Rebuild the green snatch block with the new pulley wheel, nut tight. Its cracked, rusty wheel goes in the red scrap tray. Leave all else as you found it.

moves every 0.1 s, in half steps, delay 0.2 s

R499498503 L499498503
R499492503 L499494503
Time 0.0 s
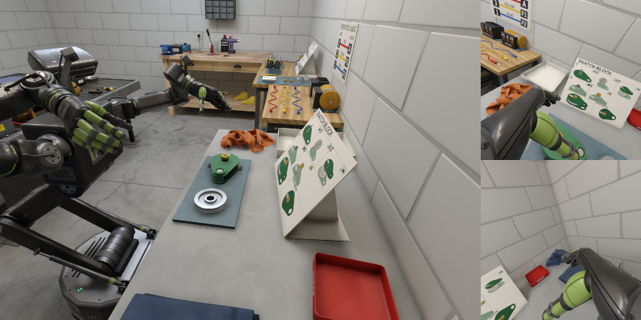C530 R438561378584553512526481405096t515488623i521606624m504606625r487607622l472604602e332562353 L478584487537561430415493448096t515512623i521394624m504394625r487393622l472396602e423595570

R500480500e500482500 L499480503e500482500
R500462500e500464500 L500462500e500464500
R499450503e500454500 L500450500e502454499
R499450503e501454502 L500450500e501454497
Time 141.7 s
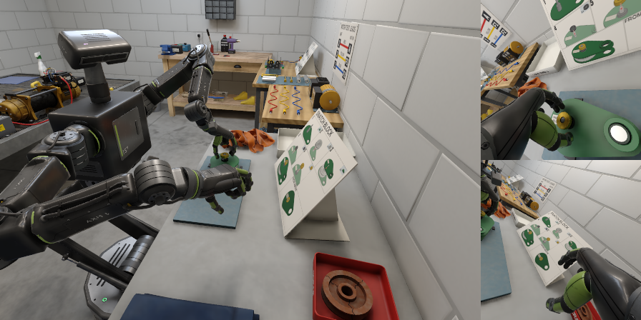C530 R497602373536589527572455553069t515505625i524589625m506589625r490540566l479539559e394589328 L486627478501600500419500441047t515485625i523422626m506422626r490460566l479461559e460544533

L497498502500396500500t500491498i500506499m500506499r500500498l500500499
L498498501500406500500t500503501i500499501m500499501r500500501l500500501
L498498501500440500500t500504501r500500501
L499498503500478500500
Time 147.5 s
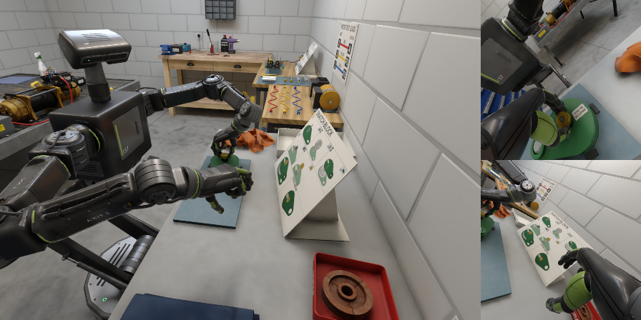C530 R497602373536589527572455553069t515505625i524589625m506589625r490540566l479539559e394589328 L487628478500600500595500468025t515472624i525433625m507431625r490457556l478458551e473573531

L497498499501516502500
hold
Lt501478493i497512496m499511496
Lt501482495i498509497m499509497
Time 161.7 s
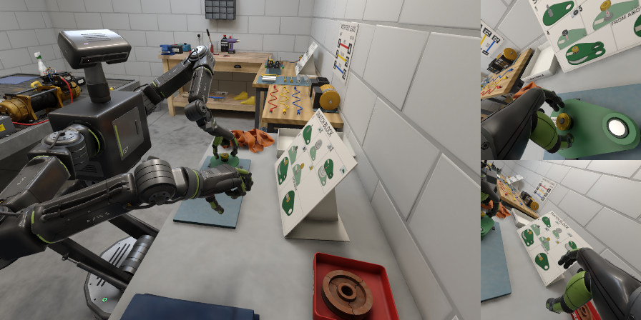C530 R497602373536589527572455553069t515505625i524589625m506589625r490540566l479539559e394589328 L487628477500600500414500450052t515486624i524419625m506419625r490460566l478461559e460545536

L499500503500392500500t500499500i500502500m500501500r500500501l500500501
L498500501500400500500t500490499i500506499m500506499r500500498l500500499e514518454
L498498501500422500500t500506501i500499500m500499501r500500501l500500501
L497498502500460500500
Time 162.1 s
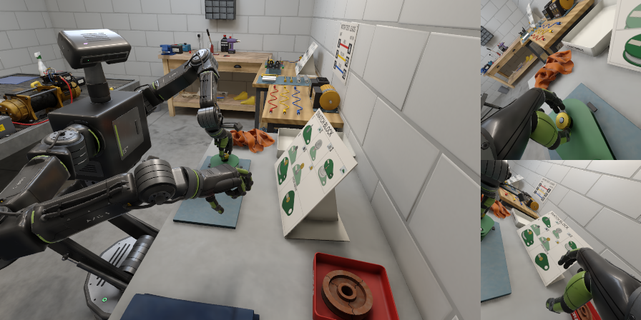C530 R497602373536589527572455553069t515505625i524589625m506589625r490540566l479539559e394589328 L487628478500600500477500403038t515477623i523424625m506424624r490460566l479461559e464547520

Lt500509501
L499498503t500504500
Lt500501500
hold
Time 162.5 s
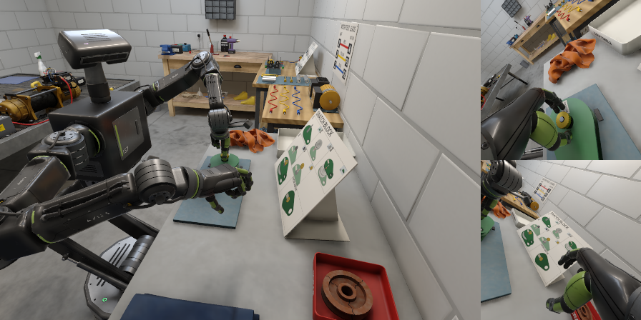C530 R497602373536589527572455553069t515505625i524589625m506589625r490540566l479539559e394589328 L486628478500600500503500400044t515483624i523424625m506423625r490460566l478461560e465549516

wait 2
Lt500496500i500503500m500504500
Lt500493499m500503499r500500499l500500499
Lt500497500m500503500
Lt500492499i500504500m500504499
Lt500499500i500503500m500503500l501500500
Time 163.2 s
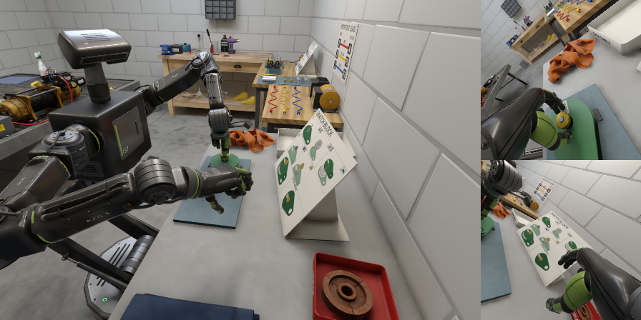C530 R497602373536589527572455553069t515505625i524589625m506589625r490540566l479539559e394589328 L487628477500600500503500400039t515480624i523426625m506426625r490460566l478461560e465549516

Lt500493500i501508500m500508500r500500501
Lt500495499i500503499m500503499r500500499
Lt501485496i499507498m500507498r500500497l500500498
L498498501500502500500t502475492i498510497m500510496
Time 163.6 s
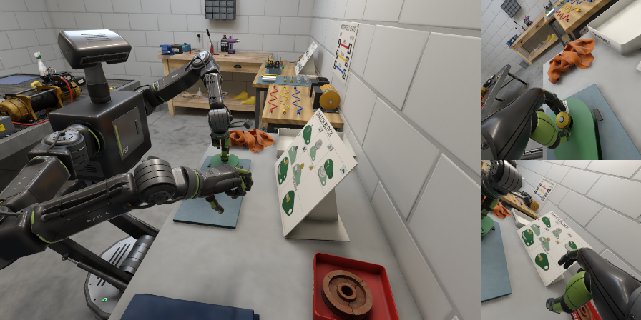C530 R497602373536589527572455553069t515505625i524589625m506589625r490540566l479539559e394589328 L487628477500600500503500400030t515475624i524430625m506430625r490460566l479461559e465549516

L498498501500522500500t502477492r500500497l501500497
L498498504500546500500t502476492i499512497m500512496r500500497
L498498504500568500500m500513496r500500497l501499498
L500498504500582500500r500500497l500500498e488482533
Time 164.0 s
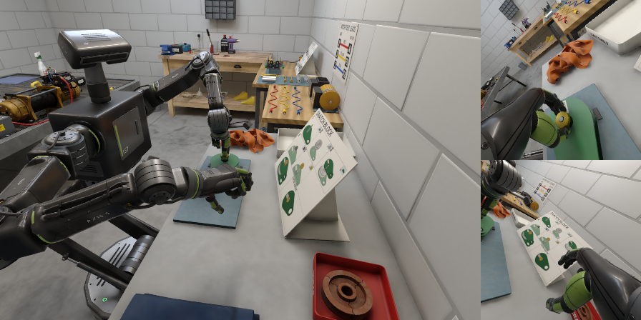C530 R497602373536589527572455553069t515505625i524589625m506589625r490540566l479539559e394589328 L487628477500600500496500400026t515472623i523432625m506431625r490460563l479461557e465548516

L500498504500588500500r500500497l500500498
L499498503500590500500
L499498503500590500500t502475492m500511496r500499498l500499498e482494565
L500498504498588501500
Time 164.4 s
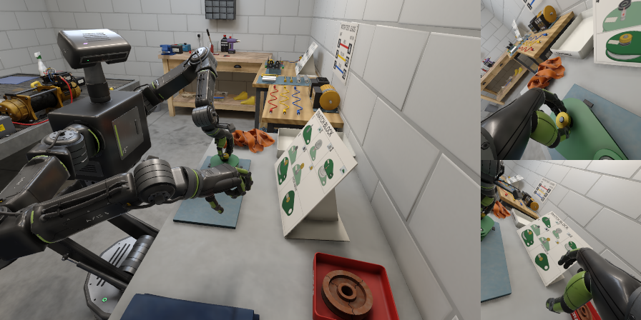C530 R497602373537589527572455553069t515505625i524589625m506589625r490540566l479539559e394589328 L486628477500600500443500418025t516473624i524433625m506432625r491460559l479461554e463545523

L502498503498584501500
L501500502500582500500r499499499l500499499e479514579
L501500502499578498500
L501500502499574498500
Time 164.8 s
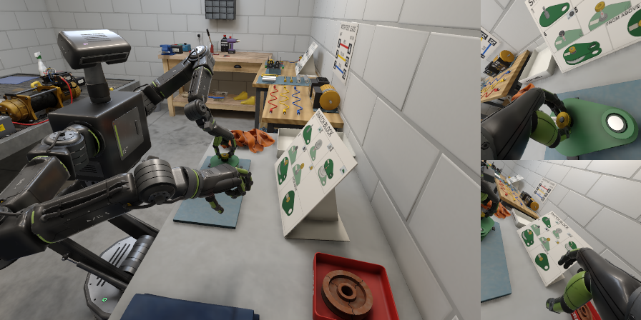C530 R497602373537589527572455553069t515505625i524589625m506589625r490540566l479539559e395589328 L486628477499600500405499470025t516474624i524433625m506433625r491459557l479460552e459546539

L501500502498568501500r500498499l500499499
L501500502498564501500e479540565
L501500502498560501500
L503500501498558501500
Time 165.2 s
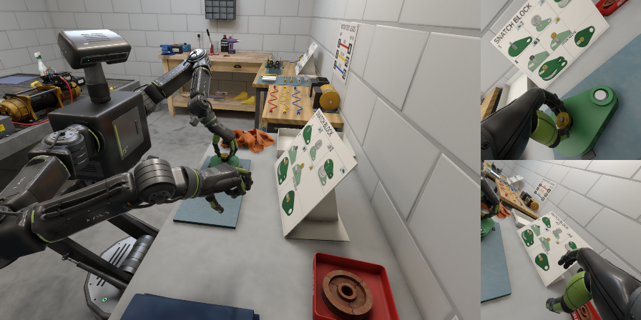C530 R497602373537589527572455553069t515505625i524589625m506589625r490540566l479539559e395589328 L486628478500600500403500525025t516474624i524433625m506433625r490458556l478458551e454551555

L502500499498556501500
L502500499498554501500e489530528
L502498499498552501500e496538524
L502498499498552501500
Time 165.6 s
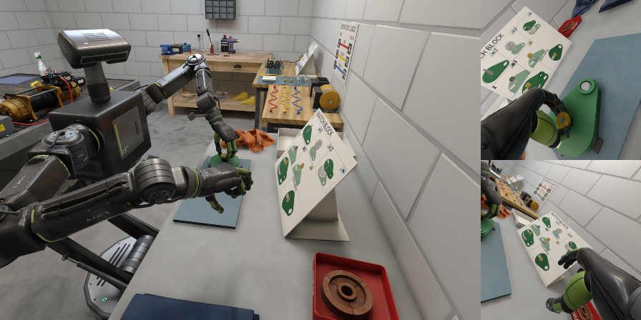C530 R497602373537589527572455553069t515505625i524589625m506589625r490540566l479539559e394589328 L486628478500600500423500564025t516474624i524434625m506433625r490457556l478458551e450557565

L502500499498552501500
L502498499498552501500t500474491i498509497
L501498497498552501500
L501498497498552501500
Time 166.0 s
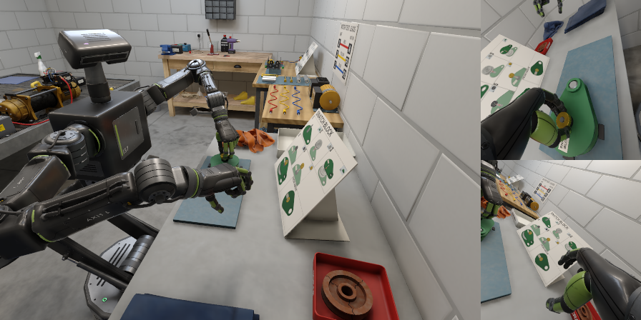C530 R497602373537589527572455553069t515505625i524589625m506589625r490540566l479539559e394589328 L486628478500600501454499589025t517474624i524434625m506433624r490457556l478458551e449564569

L501498497498554501500
L501498497498556501500e525522480
L501498497498560501500
L501498497499562503500
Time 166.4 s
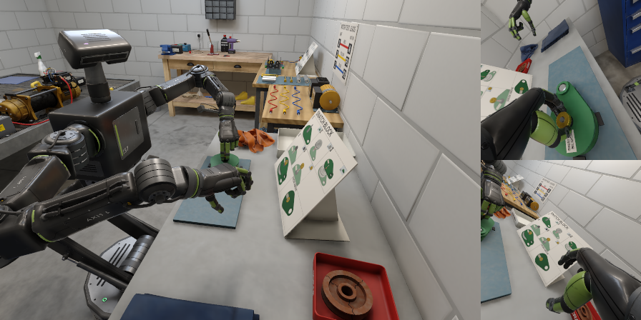C530 R497602374537589527572455553069t515505625i524589625m506589625r490540566l479539559e394589328 L486628478500600501491500600025t517474624i524433624m506433624r490457556l478458551e452570568

L501498497499566503500e537516458
L501498497499570503500t498475491m500510496
L500498496500574500500
L500498496500580500500e539508438
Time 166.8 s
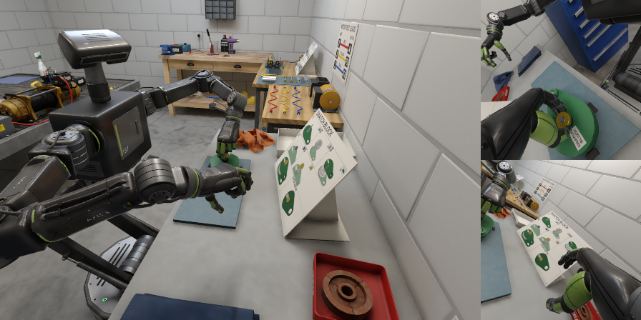C530 R497602373537589527572455553069t515505625i524589625m506589625r490540566l479539559e394589328 L486628478500600500537500593025t517473624i524433624m506433624r490457556l478458551e459574562

L500498496499584503500
L498498497499586503500e536502426
L498498497501588502500e531494422
L498498497501590502500e525488423
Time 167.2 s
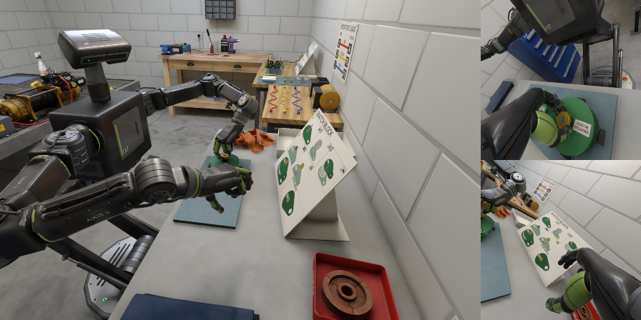C530 R497602374537589527572455553069t515505625i524589625m506589625r490540566l479539559e394589328 L487628478501600500577499564025t517473624i524432625m506432625r490457556l478458551e467577549

L498498497501592502500
L498498497500592500500t497476492i498511498e514484432
L496498498500586500500e505464440
L496498498503574501500e500462451
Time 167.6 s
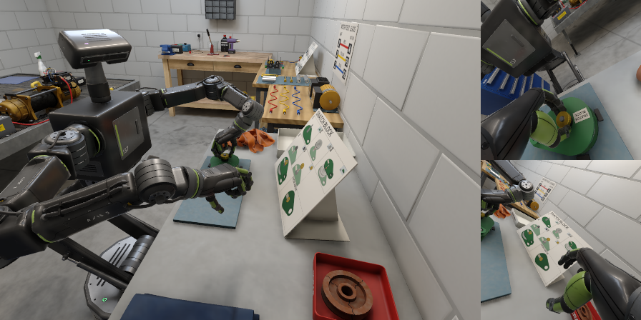C530 R497602373537589527572455553069t515505625i524589625m506589625r490540566l479539559e394589328 L487629478500600500600500495025t517472624i524432625m506432625r490457556l478458551e472575534

L497498499503546501500
L497498499501518502500e499488484
hold
hold
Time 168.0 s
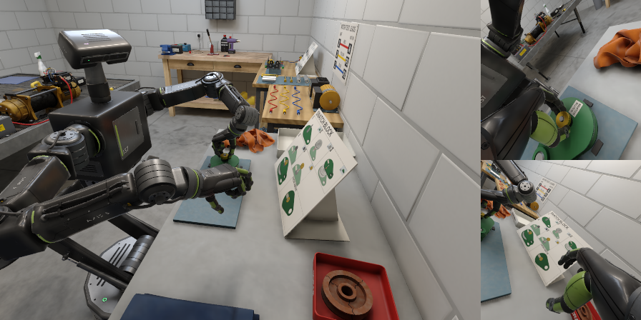C530 R497602373537589527572455553069t515505625i524589625m506589625r490540566l479539559e394589328 L487628478500600501584500446025t516472624i524432625m506431625r490457556l478458551e473569525

Lt499481494i499510497m500510496
Lt500493498i500504499m500504499
Lt500501500i500499500m500499500
Lt500503500i499497500m500497500
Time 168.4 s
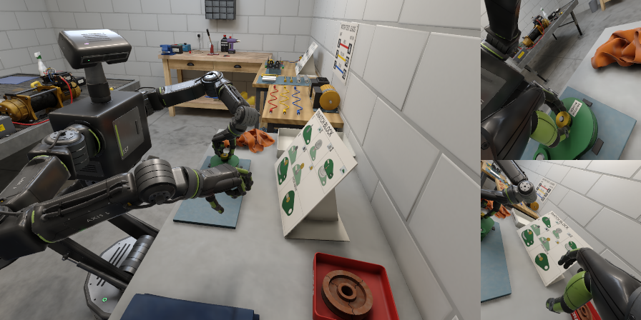C530 R497602373536589527572455553069t515505625i524589625m506589625r490540566l479539559e394589328 L487629478500600500583500445025t515472624i524432625m507431625r490457556l478458551e473568525

Lt499504500i499495500m500495500
Lt499507500i499494500m500494500r500501502l500501501
Lm500498500r500502506l501502505
Li500499500r500501504l500502503
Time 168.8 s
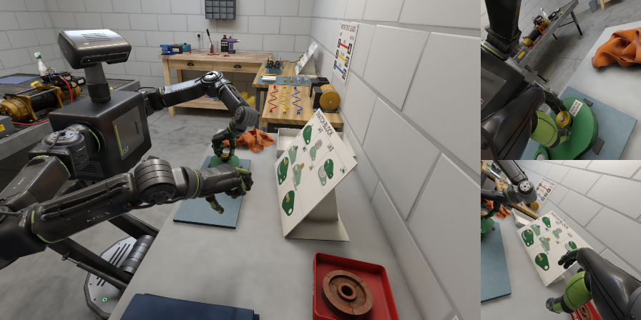C530 R497602373536589527572455553069t515505625i524589625m506589625r490540566l479539559e394589328 L487628477500600500583500445032t515475624i524428625m507428625r490457556l478458551e473568524

L498498504500496500500t500506500i500496500m500496500r500501503l501502505
L498498504499468498500t501507500i500494500m500493500r500502504l500501504
L498498501499434498500
L499498503500410500500l500500502e492504547
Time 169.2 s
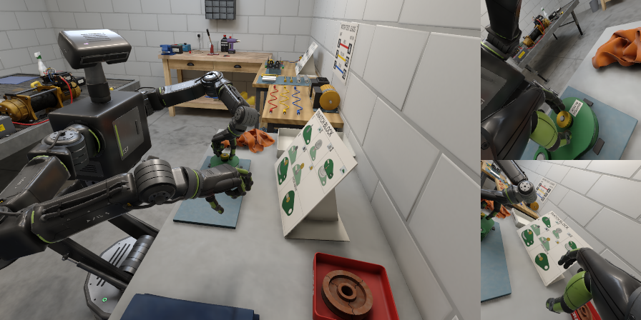C530 R497602373536589527572455553069t515505625i524589625m506589625r490540566l479539559e394589328 L487628477500600501584501446043t514482624i523424625m507424625r490459561l478460555e473568525

L499498503500398500500r500500502l501500502
L499498503499392498500e478498578
L497498502499390498500t500501501r500499501
L497498502500392500500r500499501e461490585
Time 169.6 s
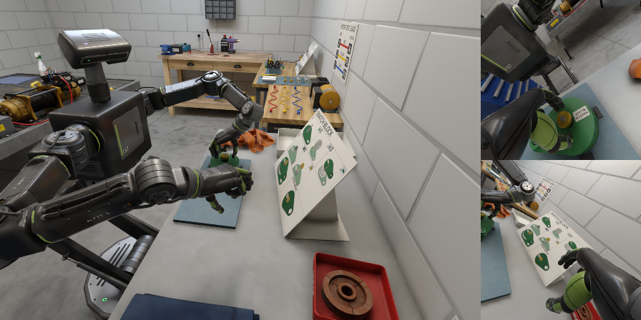C530 R497602373536589527572455553069t515505625i524589625m506589625r490540566l479539559e394589328 L487628478500600501600500503054t515487624i523419625m507418625r490461565l478461559e471569534

L498498501498394501500
L498498501497394499500e448480579
L498498504499396498500e447486573
L498498504499400498500
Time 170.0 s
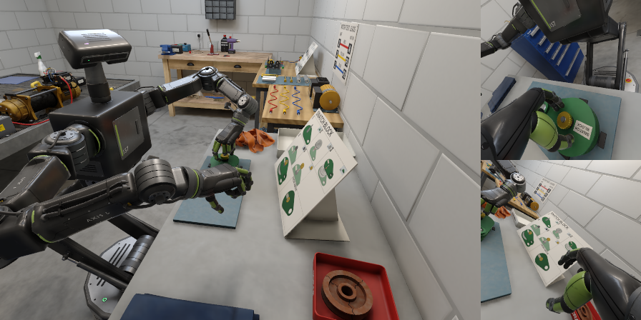C530 R497602373537589527572455553069t515505625i524589625m506589625r490540566l479539559e394589328 L487629477500600501566500575055t515489625i523418625m507418625r490460566l479461560e463568552

L497500502500404500500
L498496501500416500500e460444515
L498496501499428498500
L498498501499434498500
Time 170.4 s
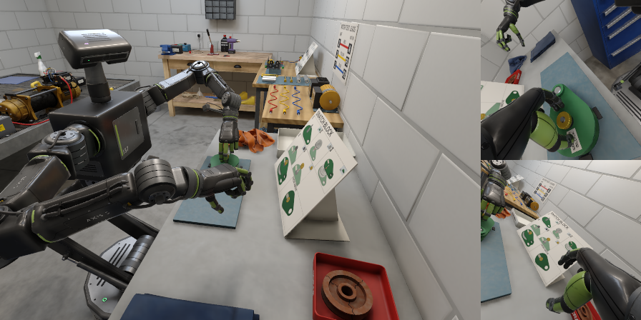C530 R497602373536589527572455553069t515505625i524589625m506589625r490540566l479539559e394589328 L487629478500600501498499600055t515488625i523418625m507418625r490460566l479461560e453563565

L498498501500440500500e479426466
L498498501500446500500e488450472
L497498499500448500500e499484487
L498500501500446500500e512514500
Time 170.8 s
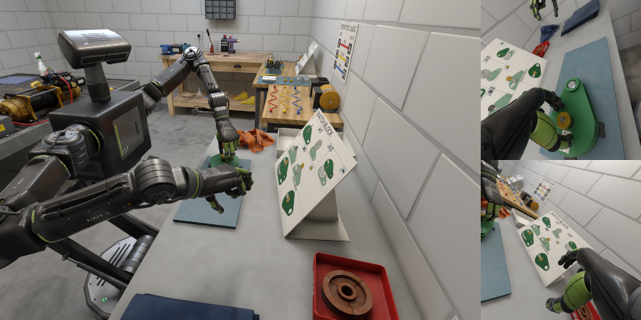C530 R497602373536589527572455553069t515505625i524589625m506589625r490540566l479539559e394589328 L487629478500600500450500587055t515488625i523418625m507418625r490460566l479461560e446548561

L501500502500434500500e525536503
L501498502500422500500e540546492
L501496502499410498500e547526459
L500496500499400498500
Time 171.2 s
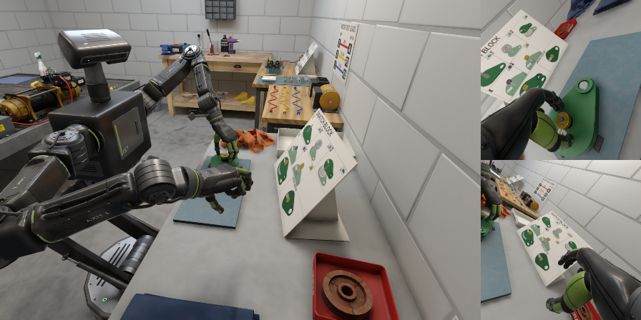C530 R497602373536589527572455553069t515505625i524589625m506589625r490540566l479539559e394589328 L486629478500600500423499564055t515488625i523418625m507418625r490460566l479461560e449549560

L500498500500396500500e543470398
L498498501502394499500t500498500i500502500m500502500
L498498501502390499500t500496500i500505500m500505500e530480389
L498500501500390500500t500495500
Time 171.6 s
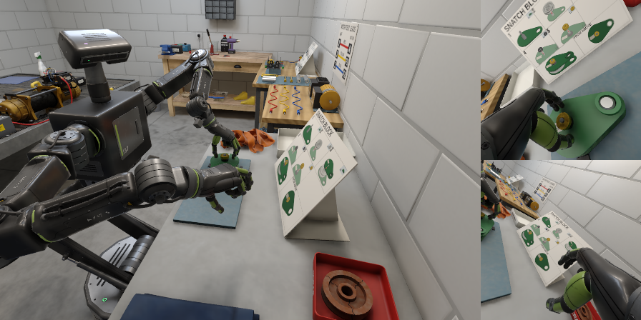C530 R497602373536589527572455553069t515505625i524589625m506589625r490540566l479539559e394589328 L487628478500600499400500492055t515488625i523418625m507418625r490460566l479461560e458550547

L498498504501390502500t500495499i500502500m500502500r500500499l500500499e520500415
L498498504501390502500t500499500i500501500m500501500r499500500
L498498501500396500500t499500500
L498500501500402500500
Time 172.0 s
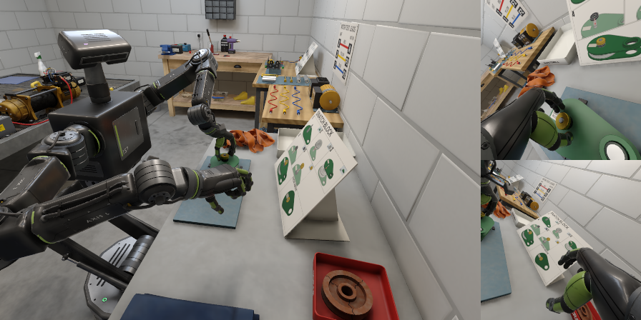C530 R497602373536589527572455553069t515505625i524589625m506589625r490540566l479539559e395589328 L487628478500600499438500422046t515484625i523423625m507423625r490460566l479461560e464548526

L499498503500434500500
L499498503500472500500r501500500
hold
hold
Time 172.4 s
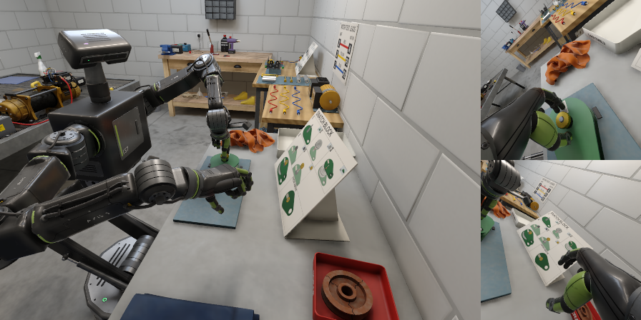C530 R497602373536589527572455553069t515505625i524589625m506589625r490540566l479539559e394589328 L487628477500600500497500400045t515484625i523423625m507423625r489460566l479461559e467551518

Ll500500501
hold
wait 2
Lt500499500
Lt501489498i500505499m500504499r500500499l500500499
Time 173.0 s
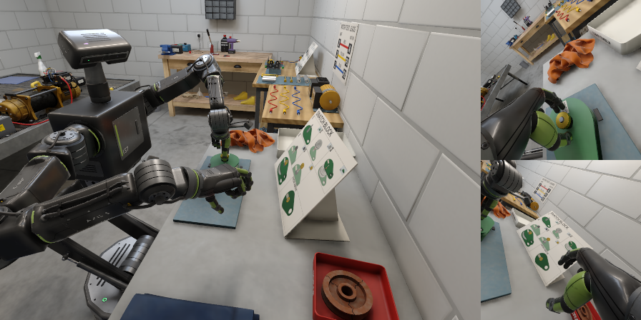C530 R497602373536589527572455553069t515505625i524589625m506589625r490540566l479539559e394589328 L487628477500600500503500400045t515484625i523423625m507423625r490460566l479461560e467552518

Lt500499500i500501500m500501500r499500500
Lt501488498i500506499m500506499r500500499l500500498
Lt500496501i500506501m500506501r500500501l501500500
Lt500491501i500511501m500511501
Lt500501500i500502500m500502500
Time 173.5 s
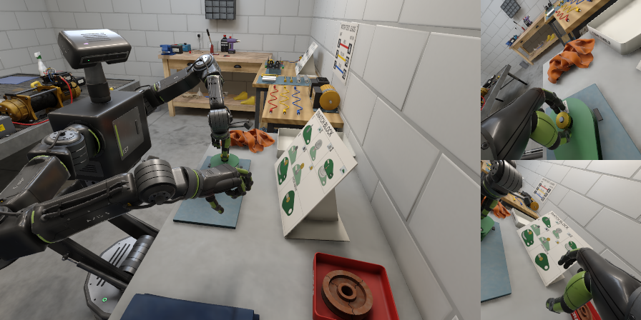C530 R497602373536589527572455553069t515505625i524589625m506589625r490540566l479539559e394589328 L487628477500600500503500400036t515477624i523427625m507426625r490460565l478461559e467552518

Lt501488496i499503498m499503497r500500498l500500499
Lt502475491i499508496m499508495r500500497l500500497
Lt503470489i499512496m499512495r500500497
L497498502500506500500r500500497l501500497
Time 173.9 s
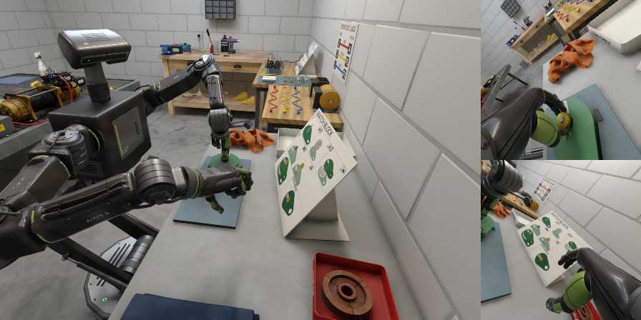C530 R497602373536589527572455553069t515505625i524589625m506589625r490540566l479539559e394589328 L487628478500600500503500400028t515475624i523431625m506431625r490460566l479461559e467551518

L496498505500528500500t502471489i498514496m500515495r500500497e494488501
L496498505500552500500r500500497l501499498
L498498504500574500500i498514496r500500497l500500498
L498498504500586500500l500500498
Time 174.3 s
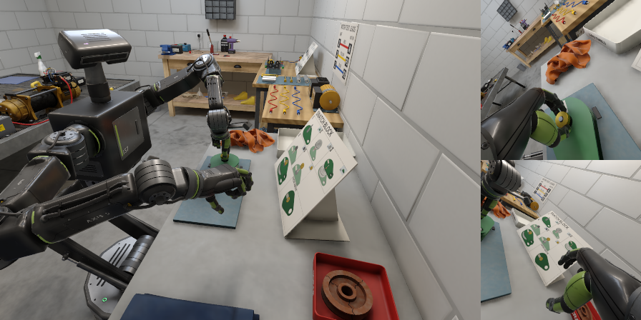C530 R497602373536589527572455553069t515505625i524589625m506589625r490540566l479539559e394589328 L487629477500600500494500400025t517472623i524432625m505431624r490460562l479461555e466551518

L498498504500590500500r500499497l500500498
L499498506500590500500e484490557
L500498504500590500500
L500498504500590500500t500470488m500513495r499499499l500499499
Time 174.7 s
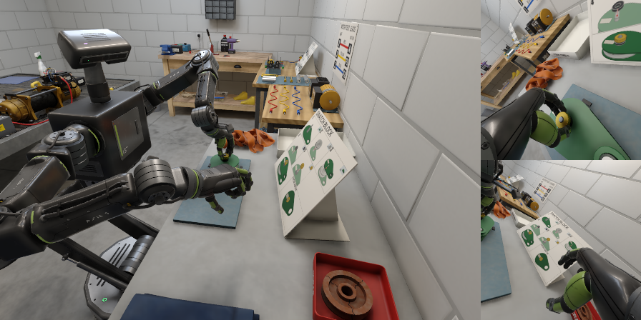C530 R497602373537589527572455553069t515505625i524589625m506589625r490540566l479539559e394589328 L486629477500600500439500421025t517472624i524433624m506432624r491460558l479460553e464548525

L500500504500586500500e477508580
L500500504499582498500
L500498504499576498500r500499499l500499499
L502498503500572500500e473524574
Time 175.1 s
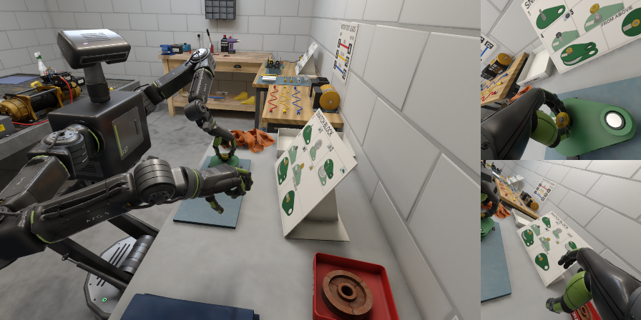C530 R497602373537589527572455553069t515505625i524589625m506589625r490540566l479539559e395589328 L486629477499600500406499467025t517473624i524434624m506432624r490459557l479460552e460548541

L502500503500568500500
L502498503497566499500
L502498503497562499500e472522550
L504498502499560498500e480528540
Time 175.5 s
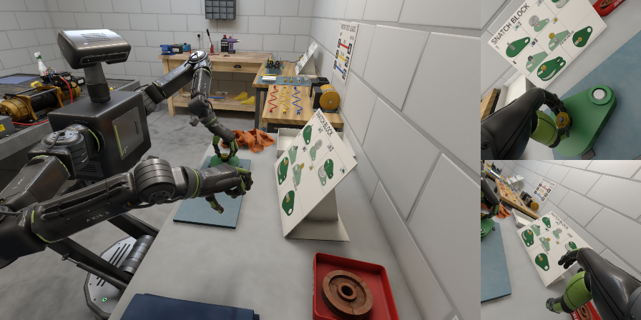C530 R497602373537589527572455553069t515505625i524589625m506589625r490540566l479539559e395589328 L486628477500600501404499527025t517473624i524434624m506432624r490458556l478459551e454553556

L504500502500556500500
L504500502498554501500
L503498501497554499500t499470488r500499500
L504498500497552499500
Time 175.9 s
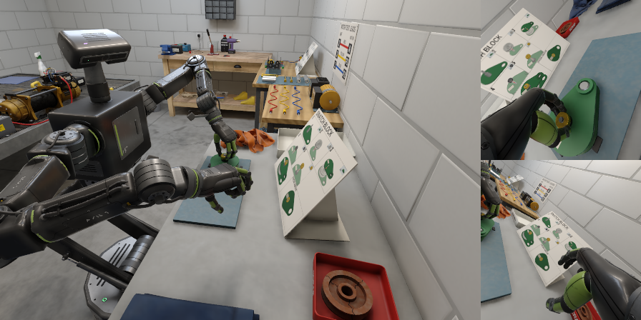C530 R497602373537589527572455553069t515505625i524589625m506589625r490540566l479539559e394589328 L486629478500600501425499566025t517473624i524434624m506432624r490458556l478458551e450559565

L504498500497552499500
L504498500499552498500
L504498500499552498500
L503498498498554501500
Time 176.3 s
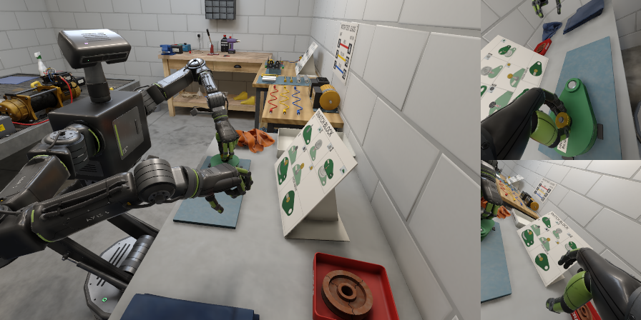C530 R497602373537589527572455553069t515505625i524589625m506589625r490540566l479539559e394589328 L486629478499600500455500589025t516473624i524434624m506432624r490457556l478458551e449563568

L503498498498556501500
L503498498498558501500
L503498498499560498500
L502498496499564498500e533516466
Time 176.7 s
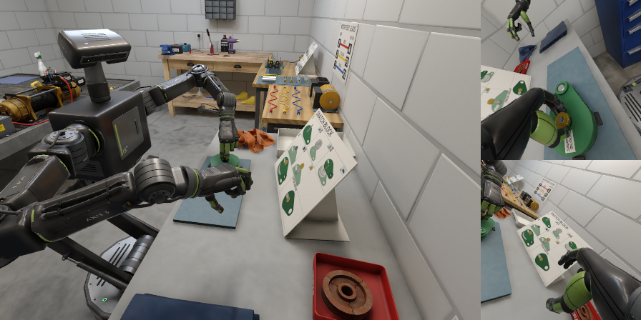C530 R497602374537589527572455553069t515505625i524589625m506589625r490540566l479539559e394589328 L486629478499600501493499600025t516473624i524434624m506432624r490457556l478458551e453570567

L502498496498568501500
L502498496498572501500
L502498496498576501500e540508442
L501498494500580500500
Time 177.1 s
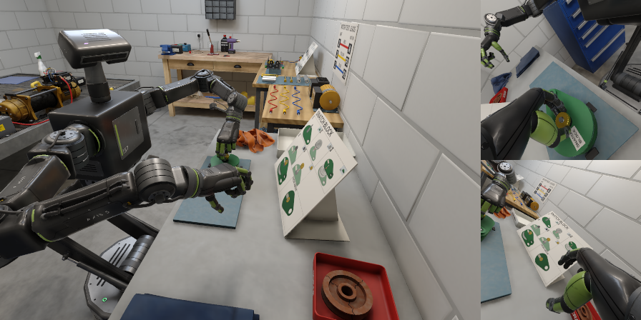C530 R497602374537589527572455553069t515505625i524589625m506589625r490540566l479539559e394589328 L486629478500600501539499592025t516473624i524434624m506432624r490457556l478458551e459574561

L501498494499584498500
L500498496497588499500e534502427
L499498494498590501500e530492423
L499498494500592500500t498470488
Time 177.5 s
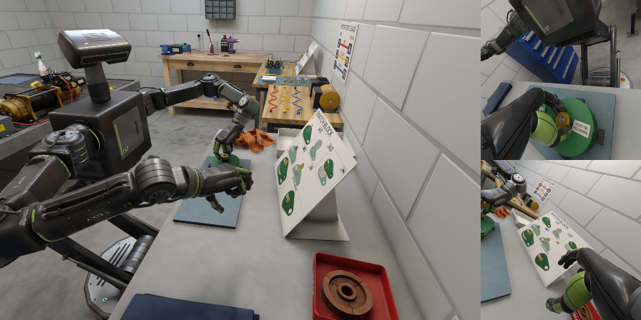C530 R497602374536589526572455553069t515505625i524589625m506589625r490540566l479539559e394589328 L487629478500600501583499555025t516473624i524433624m506432624r490457556l478458551e467576549

L497498495500592500500e519492429
L496498498500592500500e513478433
L497496499500584500500e505462440
L497496502501568502500
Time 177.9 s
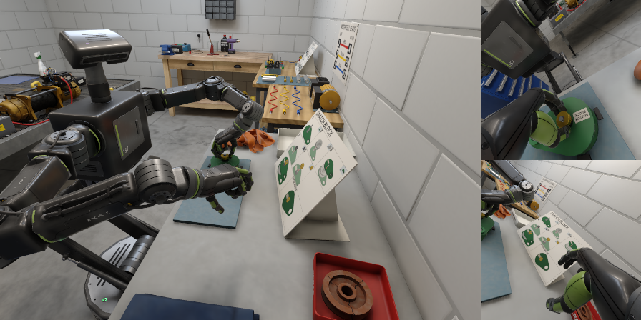C530 R497602373536589527572455553069t515505625i524589625m506589625r490540566l479539559e394589328 L487629478500600500600500492025t516472624i524432625m506433624r490457556l478458551e472575534

L497496502501538502500i498515496m501511496
L498498504500514500500
hold
Lt495470488
